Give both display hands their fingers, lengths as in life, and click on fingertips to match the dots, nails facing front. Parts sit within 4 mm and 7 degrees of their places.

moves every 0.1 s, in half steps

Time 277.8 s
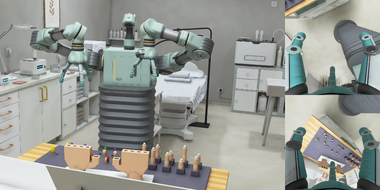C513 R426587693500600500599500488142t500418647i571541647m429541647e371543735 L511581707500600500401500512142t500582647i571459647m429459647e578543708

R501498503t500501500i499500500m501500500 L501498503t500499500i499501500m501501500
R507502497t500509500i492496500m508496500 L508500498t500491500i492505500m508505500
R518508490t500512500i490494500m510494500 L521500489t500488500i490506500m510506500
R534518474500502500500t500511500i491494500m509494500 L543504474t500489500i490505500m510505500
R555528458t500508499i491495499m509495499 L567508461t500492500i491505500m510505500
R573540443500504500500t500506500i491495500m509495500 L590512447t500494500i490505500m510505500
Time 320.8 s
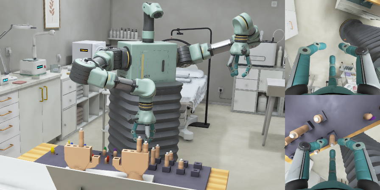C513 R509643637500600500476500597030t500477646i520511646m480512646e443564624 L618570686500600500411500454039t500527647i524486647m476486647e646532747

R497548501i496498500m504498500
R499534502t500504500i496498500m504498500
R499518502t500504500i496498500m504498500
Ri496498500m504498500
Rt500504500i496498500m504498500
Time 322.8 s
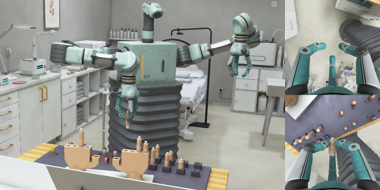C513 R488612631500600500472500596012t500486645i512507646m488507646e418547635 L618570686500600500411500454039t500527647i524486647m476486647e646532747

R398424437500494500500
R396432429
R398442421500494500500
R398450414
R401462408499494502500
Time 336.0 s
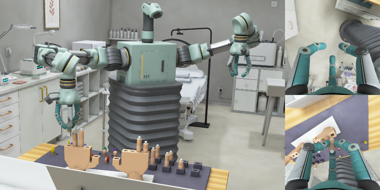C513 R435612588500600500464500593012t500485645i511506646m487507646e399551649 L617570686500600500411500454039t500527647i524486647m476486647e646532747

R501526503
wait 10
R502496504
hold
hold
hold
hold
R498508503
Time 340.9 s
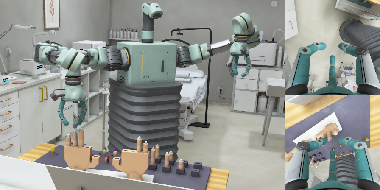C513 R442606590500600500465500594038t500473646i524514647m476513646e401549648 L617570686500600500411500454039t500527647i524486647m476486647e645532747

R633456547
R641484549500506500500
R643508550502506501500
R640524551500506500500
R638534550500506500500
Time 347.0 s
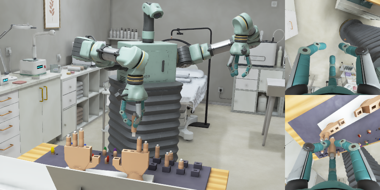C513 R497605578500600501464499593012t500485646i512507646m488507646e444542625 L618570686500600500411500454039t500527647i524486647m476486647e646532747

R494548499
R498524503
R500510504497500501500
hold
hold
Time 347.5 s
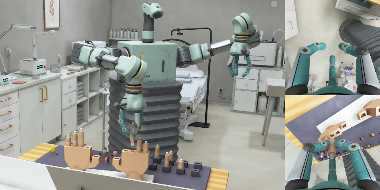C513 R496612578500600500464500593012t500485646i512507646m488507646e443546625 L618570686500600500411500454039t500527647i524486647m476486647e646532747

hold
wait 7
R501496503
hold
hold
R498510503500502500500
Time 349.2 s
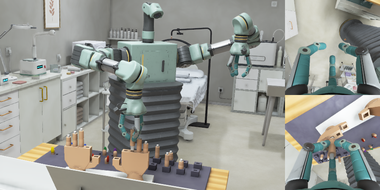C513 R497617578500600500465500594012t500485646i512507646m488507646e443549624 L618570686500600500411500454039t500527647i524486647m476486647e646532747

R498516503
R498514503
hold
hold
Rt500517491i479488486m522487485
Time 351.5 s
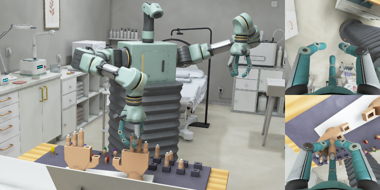C513 R497622578500600500465500594016t500484645i513508646m486508646e444552624 L618570686500600500411500454039t500527647i524486647m476486647e645532747

R500440504t500496500i503502500m497502500
R507404511498502499500t500490501i510505500m490505500
R517386522t500492501m491505500
R538396541500506500500t500494501
R560424559500506500500
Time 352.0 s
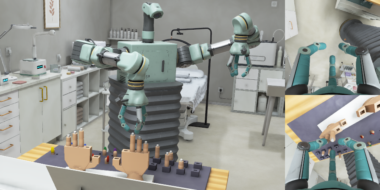C513 R499606580500600499466501594036t500474646i523513646m477513646e444543625 L617570686500600500411500454039t500527647i524486647m476486647e646532747

R577474574502508501500
R586518582t500499500
R586554582500506500500
R582576581501506498500
R576588576501508498500
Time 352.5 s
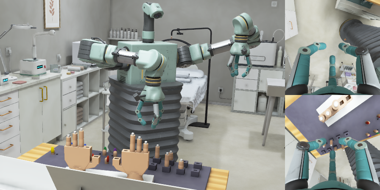C513 R516609595500600499471500596039t500473646i524513646m476514647e451544624 L618570686500600500411500454039t500527647i524486647m476486647e646532747

R571596572501508498500
R565600567500508500500
R561602562500506500500
R551596551
R539586540501504498500
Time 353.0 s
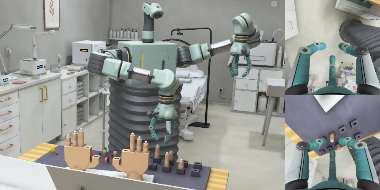C513 R529629608499600500475500597039t500473646i524513646m476514647e461556621 L618570686500600500411500454039t500527647i524486647m476486647e646532747

R522566525
R509546512
R501524505
hold
hold
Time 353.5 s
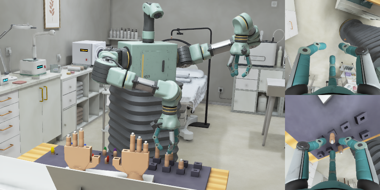C513 R532639611500600500477500597039t500473646i524513646m476514647e464563621 L618570686500600500411500454039t500527647i524486647m476486647e646532747

R497498501
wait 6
R497498501
hold
hold
R496516502t500504500i496498500m504498500
R496536502
R496554502t500504500m504497500
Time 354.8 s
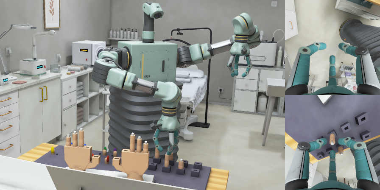C513 R532641610500600500477500597033t500475646i521512646m478513647e464564621 L618570686500600500411500454039t500527647i524486647m476486647e646532747

R499558502t500504500i496498500m504497500
R499548502t500504500m504497500
R499534502t500504500i497498500m504498500
Rt500504500i496498500m505498500
Rt500504500m505498500
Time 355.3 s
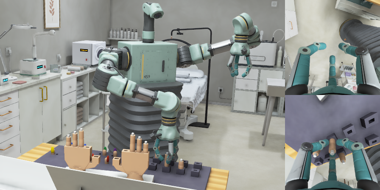C513 R532650610500600501477499597022t500481646i517510646m484509647e465570621 L618570686500600500411500454039t500527647i524486647m476486647e646532747

R497500501t500504500i496498500m504497500
Rt500504500i496498500m505497500
Rt500499500i496498500m500499500
R497496501t500504498i496497498m506496497
R497484501t500513494i486491491m517490490
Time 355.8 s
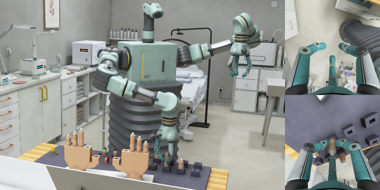C513 R532650610500600500477500597015t500484647i513508647m486508647e465570621 L618570686500600500411500454039t500527647i524486647m476486647e646532747

R497466501t500518491i481489487m522487485
R495436504m521488486
R489410507498498499500
R478386513
R468372514500496500500
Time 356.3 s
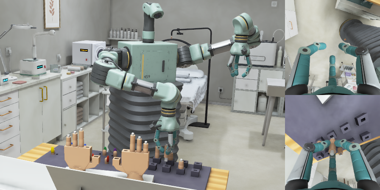C513 R531639611500600500476500597012t500486646i512507646m488507646e463562621 L618570686500600500411500454039t500527647i524486647m476486647e646532747

R456366511500496500500
R448368506502494501500
R440370495500494500500t500518490i479488486m522486484e447416515
R435374484502494501500t500517491i480489487m521487486
R431380471500494500500t500516492i482490488m520487487
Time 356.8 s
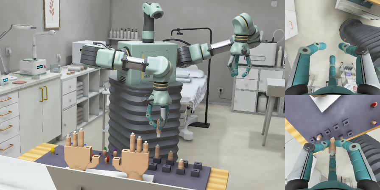C513 R521612611500600500473501596012t500486646i512507646m488507646e452546623 L618570686500600500411500454039t500527647i524486647m476486647e646532747

R426386460502494501500
R422396447500494500500
R419408433500494500500
R415426419500494500500
R415448408500494500500
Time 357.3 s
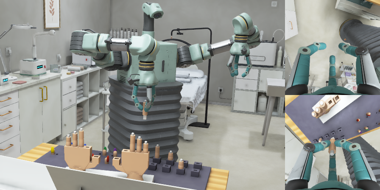C513 R506592600501600500469500595012t500486646i512507646m488507646e440535628 L618570686500600500411500454039t500527647i524486647m476486647e646532747

R418486400499494502500
R424522401499494502500
R439564415499494502500
R455592436t500518490i479488486m522486484
R474602461499496502500t500517490i481489487m521486485
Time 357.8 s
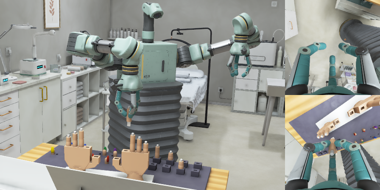C513 R492597581500600501465499594012t500486646i512507646m488507646e438538628 L618570686500600500411500454039t500527647i524486647m476486647e646532747

R485596482t500516492i482490489m520487487
R494572494
R497548501498500499500
R500524504
R500510504
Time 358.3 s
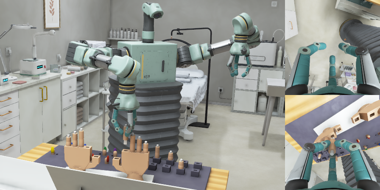C513 R490612578500600500464500593012t500486646i512507646m488507646e438546626 L618570686500600500411500454039t500527647i524486647m476486647e646532747

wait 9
R501496503
hold
hold
R500510504498500499500
R500520504497502498500
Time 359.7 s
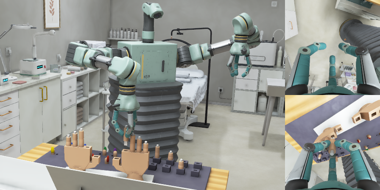C513 R491613579500600500464500593012t500486646i512507646m488507646e438547626 L618570686500600500411500454039t500527647i524486647m476486647e646532747

R500528504
R500526504
R501522503
R501518503
R500516504
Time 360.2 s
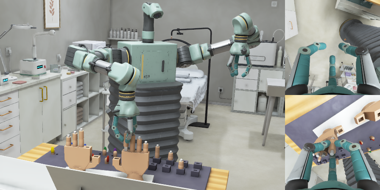C513 R491619579501600499465502594012t500486646i512507646m488507646e437550626 L618570686500600500411500454039t500527647i524486647m476486647e646532747

R498514503
hold
Rt500517490i481488487m521486485
Rt500519489i479487485m523484483
Rt500521487i476485482m525483480
Rt500522487i475485482m527482479
hold
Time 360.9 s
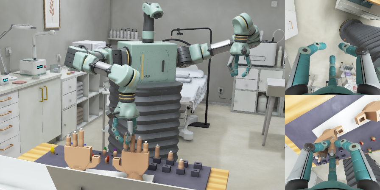C513 R491620579501600499465502594012t500486646i512507645m488507646e437551626 L618570686500600500411500454039t500527647i524486647m476486647e646532747

R499506502
R497516501
R496526500
R496532500
R496528500
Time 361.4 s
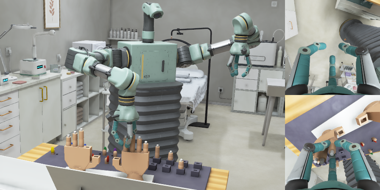C513 R491623579501600499465502594011t500486646i512507645m488507646e437552626 L618570686500600500411500454039t500527647i524486647m476486647e646532747

R496520500
hold
hold
hold
hold
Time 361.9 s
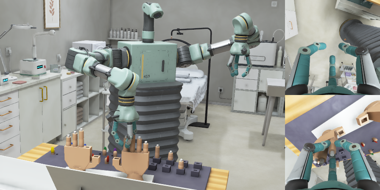C513 R491623579501600498465502594011t500486645i512507645m488507646e437553626 L618570687500600500411500454039t500527647i524486647m476486647e646532747

R497508501t500516492i480488487m522487486
R499502502t500506497i493496496m508495496
R499498502t500499500i501500500m499500500
R499490502t500498500i501501500m498501500
R499466502t500497500i502501500m498501500
R502436504t500496500i503501500m497501500
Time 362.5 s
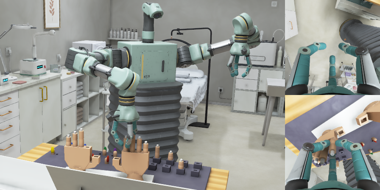C513 R491622578501600499465501594017t500484646i514509646m486509647e437552626 L618570686500600500411500454039t500527647i524486647m476486647e646532747

R514398511500502500500t500489500i510505500m490505499
R530378520502502501500i509504501m491505500
R558384535502504501500m493504500
R586408547502506501500t500498501
R610452558502506501500i501501500
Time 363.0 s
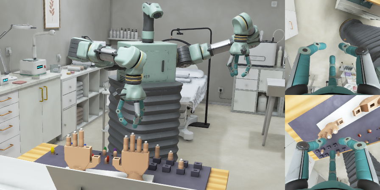C513 R498602582501600499467501594038t500473646i523513647m476514646e441541626 L617570686500600500411500454039t500527647i524486647m476486647e646532747

R623492564502506501500
R624528565502506501500
R621552563502506501500
R613570560500506500500t500499500
R608582557500506500500
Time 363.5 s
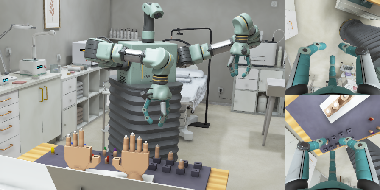C513 R523606594499600500471500596039t500473647i524514646m476514646e458543623 L618570686500600500411500454039t500527647i524486647m476486647e646532747

R601592553498506499500
R593602551501506498500
R583610545501506498500
R571616540501506498500
R554612530
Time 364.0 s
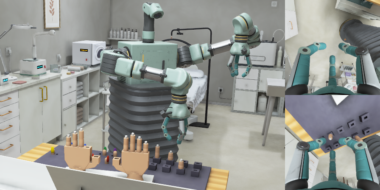C513 R542627604499600501475499597039t500472647i524514646m476514646e474556622 L618570686500600500411500454039t500527647i524486647m476486647e646532747

R536602521498504499500
R516578512
R505554508
R498528503
hold
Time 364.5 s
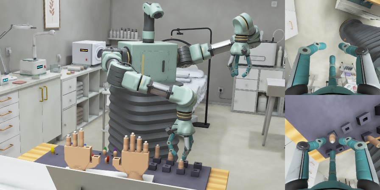C513 R547643606500600500477500597039t500472647i524514646m476514646e480566623 L618570686500600500411500454039t500527647i524486647m476486647e646532748

R497502501
hold
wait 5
R495496501
hold
hold
